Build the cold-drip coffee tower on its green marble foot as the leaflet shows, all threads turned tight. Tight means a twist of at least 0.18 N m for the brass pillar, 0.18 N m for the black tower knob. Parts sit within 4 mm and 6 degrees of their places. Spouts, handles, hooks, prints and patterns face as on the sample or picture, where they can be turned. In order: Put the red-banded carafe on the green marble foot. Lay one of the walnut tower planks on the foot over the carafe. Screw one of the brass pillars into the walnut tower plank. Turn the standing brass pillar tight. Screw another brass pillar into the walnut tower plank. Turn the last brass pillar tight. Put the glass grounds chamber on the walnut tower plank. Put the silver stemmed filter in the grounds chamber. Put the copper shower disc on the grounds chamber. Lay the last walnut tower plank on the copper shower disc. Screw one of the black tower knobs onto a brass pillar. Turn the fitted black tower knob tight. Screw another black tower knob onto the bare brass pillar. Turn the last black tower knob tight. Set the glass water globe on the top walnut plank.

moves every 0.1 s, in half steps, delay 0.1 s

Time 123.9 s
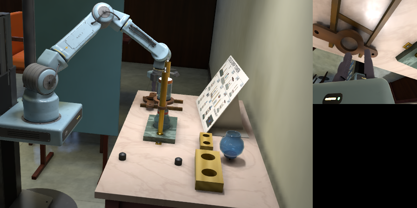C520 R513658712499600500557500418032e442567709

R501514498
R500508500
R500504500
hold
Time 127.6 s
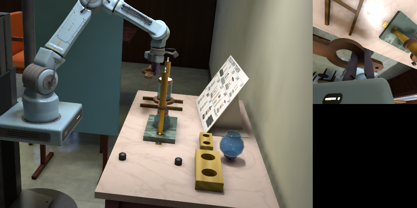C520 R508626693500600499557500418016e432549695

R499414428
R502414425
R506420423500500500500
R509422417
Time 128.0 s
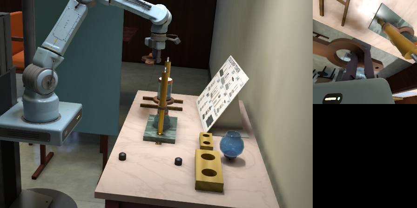C520 R508608677500600499557500418016e428542684

R514428414
R520432411
R527440409
R531448407
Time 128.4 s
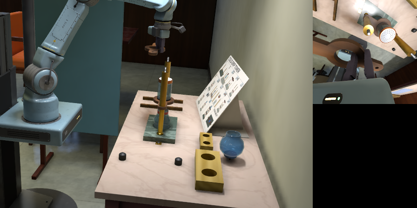C520 R512591656500600500557500418016e432540672

R539460404
R543476405501500498500
R543500421
R536520441
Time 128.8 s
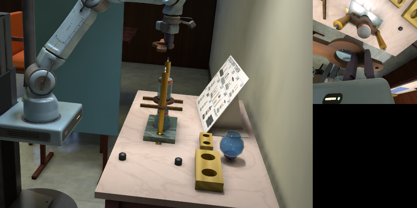C520 R520585638500600500557500418016e441543665

R522530469
R508530488
R500522500
R500514503
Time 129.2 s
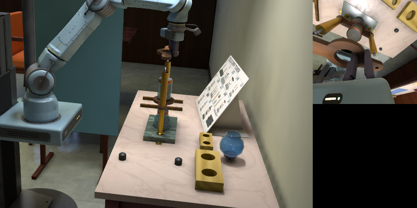C520 R523591632500600500557500418016e447547662

R500510500
R500506500
hold
R499500502
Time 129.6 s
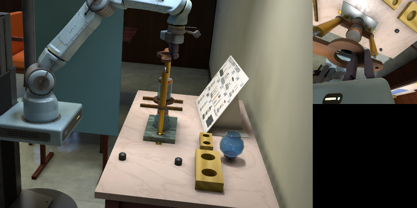C520 R523593632500600500557500418016e448547662

hold
R500500500
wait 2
R500508500
R500516500499498502500
R502520501
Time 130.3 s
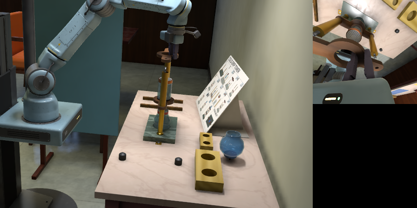C520 R523593632500600500557500418016e447547662

R502520501
R500516500
R498514499500498500500
R500512500
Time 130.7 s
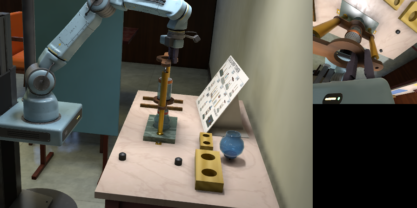C520 R524598632500600499558500418016e448547663

R502508501
R500504500
hold
hold
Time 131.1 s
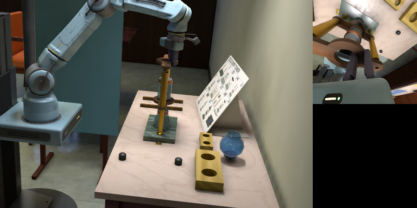C520 R524600632500600499558500419016e448548663

R500500500
R500502500
R500508500
R500514500
R500516500
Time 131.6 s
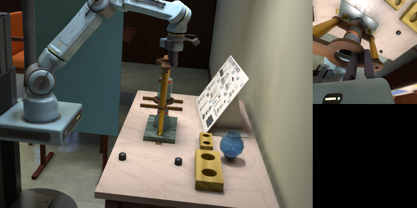C520 R524601632500600499558500419016e448548664

R500516500
R500510500
hold
R500500500
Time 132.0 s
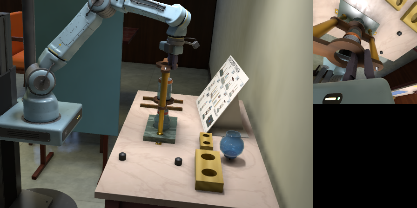C520 R524603632500600499558500419016e449548664

hold
R500500500500500500510
R500500500500500500509
hold
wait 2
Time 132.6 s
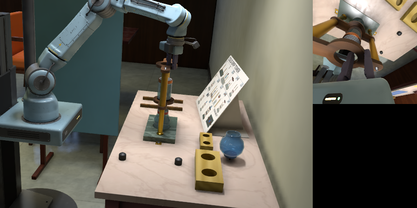C520 R524604632500600499558500419026e449548664

R501498498
R503494497
R503484497
R503476497
R508466491
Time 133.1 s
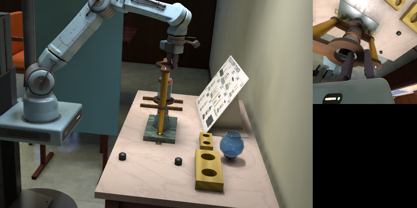C520 R524602631500600499559500419026e449548663

R516464479500494500522
R530468457500478500500
R543478436500460500500
R543494421500440500500
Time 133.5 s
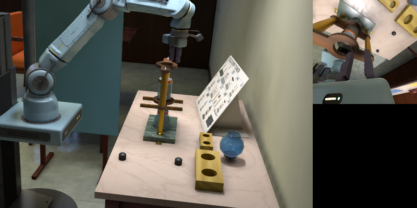C520 R527595627500600499564500423032e452550658

R537510418500426500500
R526526419500418500500
R519540421500416500500
R511550430498418499500
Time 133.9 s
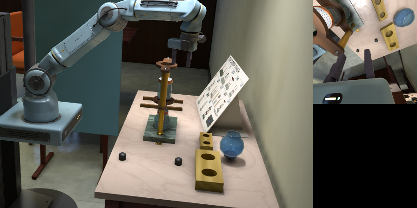C520 R535596609499600500594501465048e462559642

R507556434498418499500
R502564438500418500500
R498566442500420500500
R492570448500418500500
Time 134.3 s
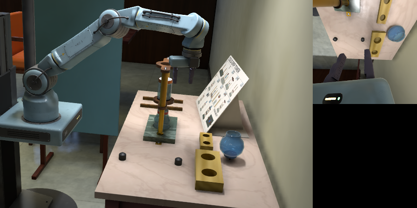C520 R536610593500600500594500533048e464563629

R490572451498416499500
R490574457498418499500
R489576461500420500500
R488580463500420500500
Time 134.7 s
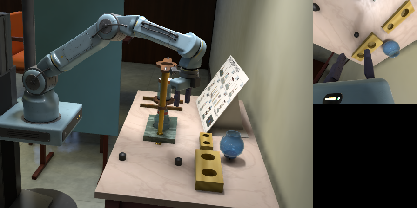C520 R534626583500600500557500582048e463566621

R485582466498418499500
R487584473498422499500
R489590477498428499500
R492590482500448500500
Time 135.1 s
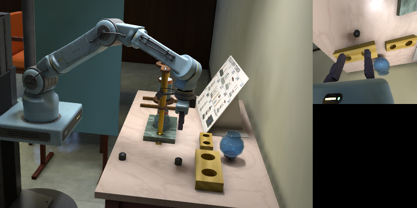C520 R532642577500600500508500600048e463568614

R494582489500468500500
R497560495498484499500
R498538499
R500522500
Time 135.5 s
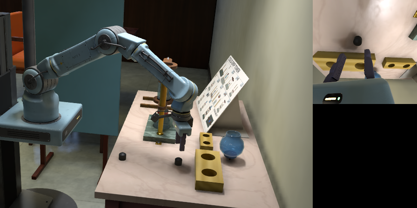C520 R530659574500600500479500598048e464574609

R500516500
R500508500
hold
R500502500
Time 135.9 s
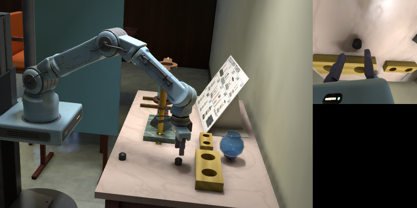C520 R530663574500600500480500598048e465576609

hold
hold
hold
R500512497
R501528496
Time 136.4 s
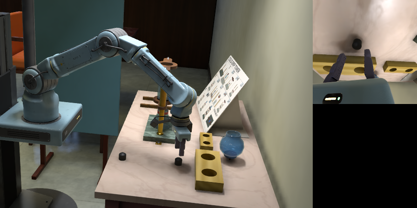C520 R530663574500600500480500598048e466576609

R502542494500500503500
R504546493
R502540491
R501526493
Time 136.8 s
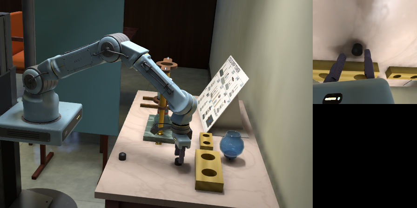C520 R531671573499600500479500598048e468581607

R501512496
hold
hold
R500500500500500500484
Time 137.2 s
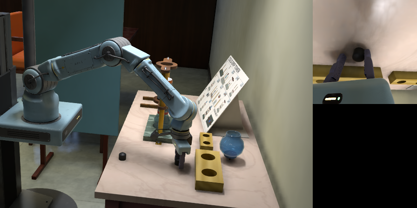C520 R531674572499600500480500598048e469583606

hold
hold
hold
R500502500500500500484
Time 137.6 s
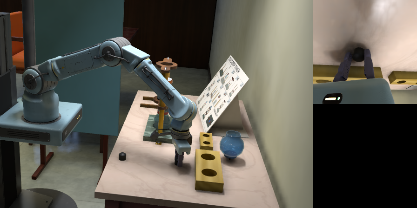C520 R531675572499600500480500598032e469583606

hold
hold
R500500500
hold
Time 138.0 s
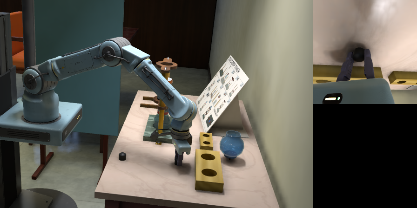C520 R531675572499600500480500598026e469583606

hold
R500488500
R499474502
R496450507500494500500
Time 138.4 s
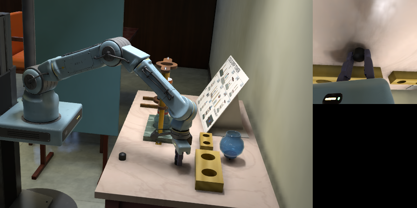C520 R531674572499600500480500598025e468583606

R494432516500486500500
R492414525500470500500
R486406531500454500500
R485404532500442500500
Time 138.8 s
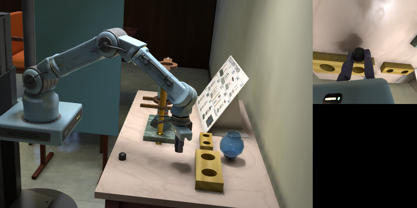C520 R530660575500600500468500595025e464574609

R485402535500436500500
R485406538500434500500
R485408538500434500500
R483410538502436501500
